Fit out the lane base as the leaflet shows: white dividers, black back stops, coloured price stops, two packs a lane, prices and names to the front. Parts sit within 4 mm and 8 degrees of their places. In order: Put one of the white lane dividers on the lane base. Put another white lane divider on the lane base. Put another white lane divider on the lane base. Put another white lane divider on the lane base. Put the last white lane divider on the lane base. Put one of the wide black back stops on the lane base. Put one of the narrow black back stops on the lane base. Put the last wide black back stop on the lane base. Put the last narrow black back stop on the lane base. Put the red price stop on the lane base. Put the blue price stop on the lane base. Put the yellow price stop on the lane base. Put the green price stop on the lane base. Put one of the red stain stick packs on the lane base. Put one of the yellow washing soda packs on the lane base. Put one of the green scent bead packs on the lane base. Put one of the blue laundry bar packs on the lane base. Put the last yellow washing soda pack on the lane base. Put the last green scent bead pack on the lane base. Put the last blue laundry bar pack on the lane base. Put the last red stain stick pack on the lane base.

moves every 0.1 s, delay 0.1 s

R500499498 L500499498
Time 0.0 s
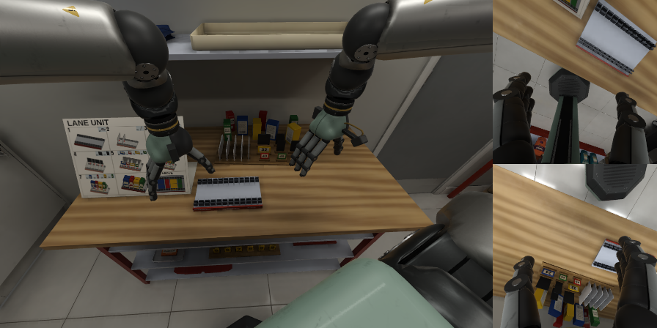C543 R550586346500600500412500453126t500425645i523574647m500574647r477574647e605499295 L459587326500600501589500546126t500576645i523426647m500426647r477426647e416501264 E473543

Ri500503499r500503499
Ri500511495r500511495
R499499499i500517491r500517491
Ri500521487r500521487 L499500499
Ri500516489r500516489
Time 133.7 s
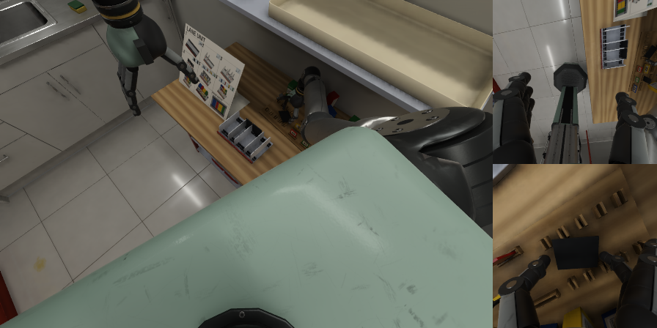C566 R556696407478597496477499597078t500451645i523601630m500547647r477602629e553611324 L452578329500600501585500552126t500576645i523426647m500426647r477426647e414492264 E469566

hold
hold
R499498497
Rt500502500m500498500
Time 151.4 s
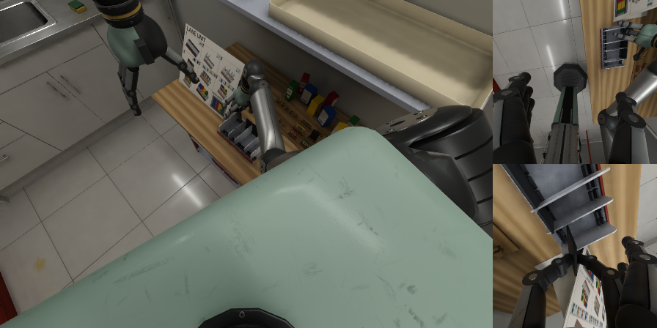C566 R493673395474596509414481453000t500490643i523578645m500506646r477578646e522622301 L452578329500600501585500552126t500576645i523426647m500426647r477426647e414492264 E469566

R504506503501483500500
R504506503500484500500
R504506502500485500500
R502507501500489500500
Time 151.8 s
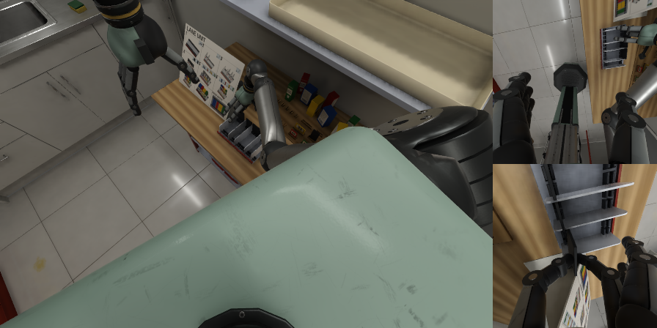C566 R495677397472596502428481433000t500490643i523578645m500506646r477578646e523620306 L452578329500600501585500552126t500576645i523426647m500426647r477426647e414492264 E469566

R502506500500494500500
R501503499500497500500m500488495
hold
hold
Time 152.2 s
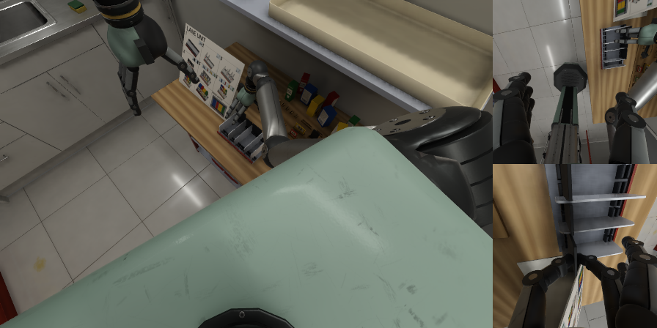C566 R496679397472596499434480427000t500490643i523578645m500506646r477578646e524619308 L452578329500600501585500552126t500576645i523426647m500426647r477426647e414492264 E469566

hold
R499500498
R499501498
R499503498
R500504499
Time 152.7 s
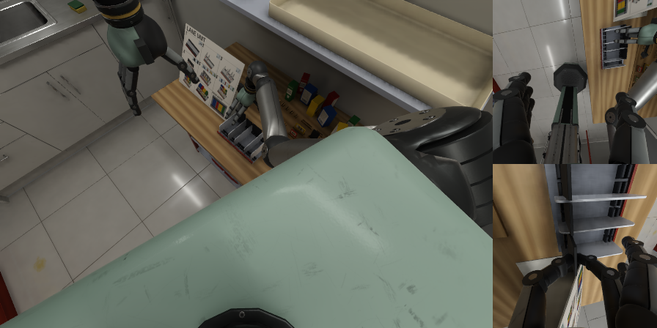C566 R495680397472596500434481427000t500490643i523578645m500506646r477578646e524619308 L452578329500600501585500552126t500576645i523426647m500426647r477426647e414492264 E469566

R500504499
R500503499
R500504498
R500504498
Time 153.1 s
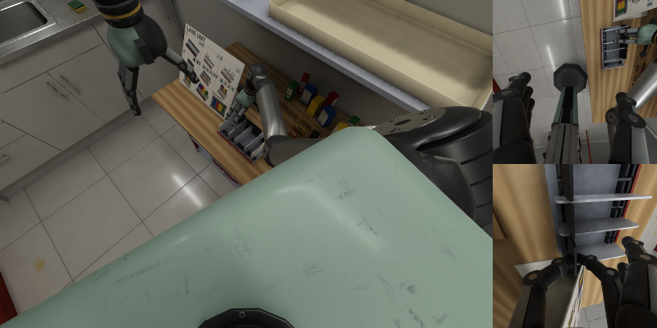C566 R495682397472596500434481427000t500490643i523578645m500506646r477578646e525619308 L452578329500600501585500552126t500576645i523426647m500426647r477426647e414492264 E469566

R500504499
R500503499
R500502499
hold
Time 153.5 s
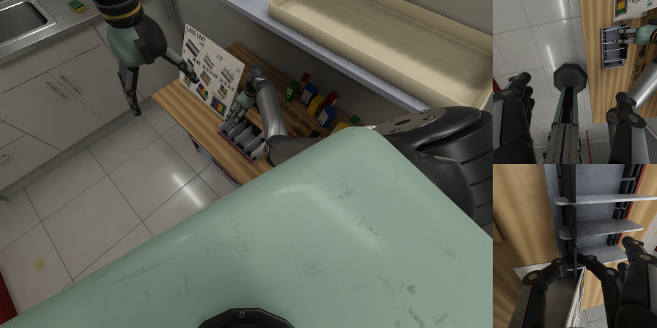C566 R495684397472596500434481427000t500490643i523578645m500506646r477578646e525619308 L452578329500600501585500552126t500576645i523426647m500426647r477426647e414492264 E469566

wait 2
Rt500505498m500494497
R500498498t500499500m500499500
Rm500501500
Rt500499500
Rt500499500m500501500
hold
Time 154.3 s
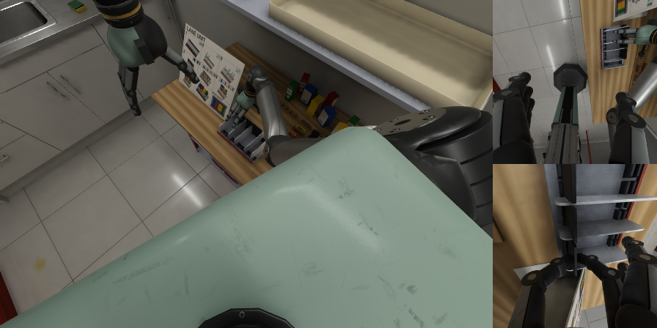C566 R495684397472596500434481427003t500488644i523578645m500508647r477578646e525619308 L452578329500600501585500552126t500576645i523426647m500426647r477426647e414492264 E469566

R499498499t500497500m500503500
R500496499
R500490499i500506497m500504500r500506497
R500485498i500514492m500504500r500514492
R502482498500500499500t500499501i500514492r500518489
